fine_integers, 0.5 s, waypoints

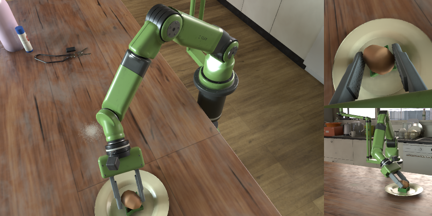R 458 308 928, 9 77 -63, 99 -12 1, 49. Camera 489 561 1598, -28 -59 -76, -91 42 0
45793,30762,92826,-18039,-16076,-8647,4910

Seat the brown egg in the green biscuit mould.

45771,30716,92925,-18039,-16073,-8645,6748
